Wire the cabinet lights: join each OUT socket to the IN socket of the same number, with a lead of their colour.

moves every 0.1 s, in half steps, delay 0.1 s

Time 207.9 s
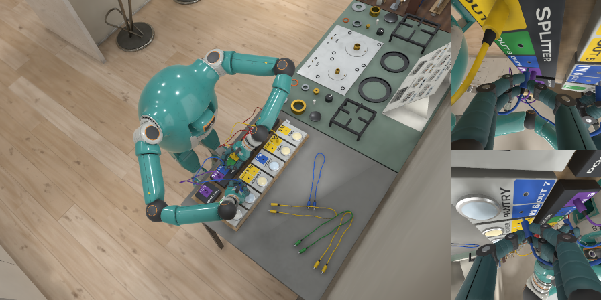C561 R469854392514567573411476539002t500491644i512512647m488509646e386825355 L450854416430564470552518417003t500509645i512491646m488488646e521790498

R504514505499498503500 L497514499
R501510504 L495510497
R501508502 L497508499
R500508500 L500508500e496496495
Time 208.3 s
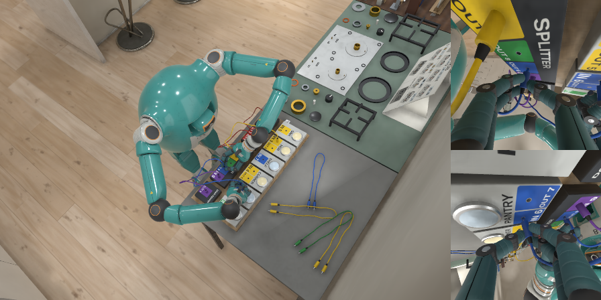C561 R469856393513568572411475539002t500491644i512512647m488509646e387826355 L450856415430564470552518417003t500509645i512491646m488488646e521792497

R500508500 L500508500e499498496
R500508500e497496499 L500506500502500499500
hold
hold
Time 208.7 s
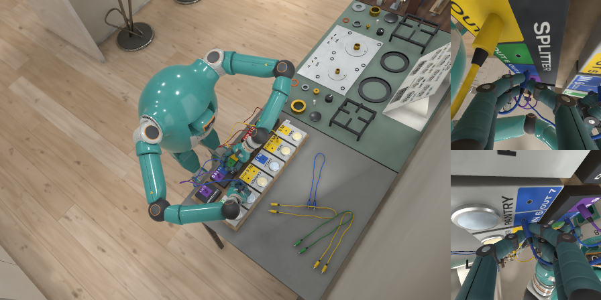C561 R469857393513568572411475539002t500492644i512512647m488509646e387826355 L450857416430564470552518417003t500509645i512491646m488488646e521791496

hold
hold
R500510500 L499510498
R500516500 L499516498
R500522500 L499520498
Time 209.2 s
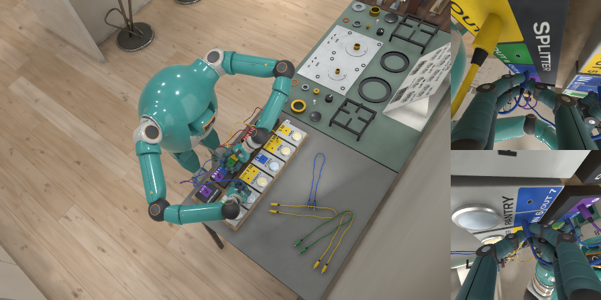C561 R469857393513568573411475539002t500492644i512513647m488509646e387826355 L450858415430564470552518417003t500509644i512490646m488488646e521791496

R500524500 L499520498
L499518498
R497520499
hold
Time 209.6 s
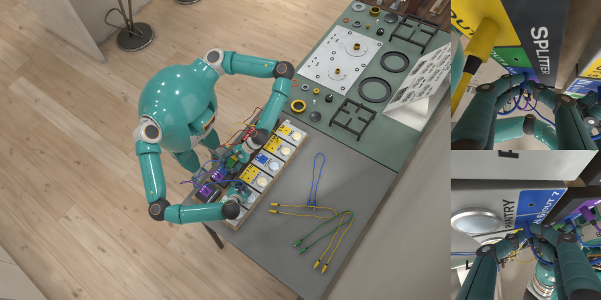C561 R469858393513568573411475539002t500492644i512513647m488509646e387827356 L449859415429564470552518417003t500508644i512490646m488487646e521793495

L498516501
hold
hold
R499504496 L500506500
R498496494 L503498501
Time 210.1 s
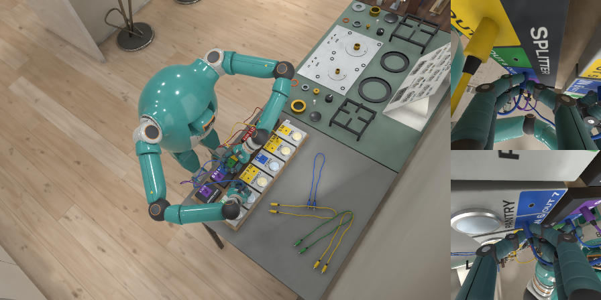C561 R469858393513568573411475539002t500492644i512513647m488509646e387827356 L450859415429564470552518417003t500508644i512490646m488487646e521793495

R499494496 L503496501
hold
hold
hold
